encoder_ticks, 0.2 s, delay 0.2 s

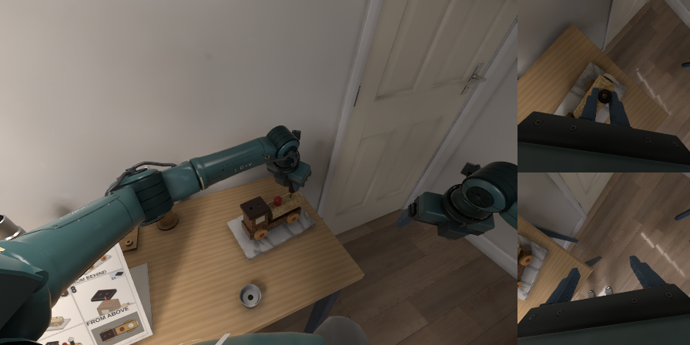R joints 52 46 -56 101 52 -86 -133, 527 -241 982, 33 -1 -94, -3 -100 0, 90. L joints 61 16 -65 66 -131 71 25, 624 80 936, 36 -13 -92, -33 -94 0, 20. Torso joints 496. Base. Head 17 41. Camera 110 25 1432, 72 22 -66, 29 -96 0
2639,2568,1413,3198,2636,1073,530,90,2737,2231,1308,2795,555,2857,2329,20,496,0,0,2048,2243,2519

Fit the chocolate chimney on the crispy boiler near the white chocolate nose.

2639,2568,1413,3198,2636,1073,530,90,2726,2234,1303,2793,548,2838,2324,15,496,0,0,2048,2242,2519
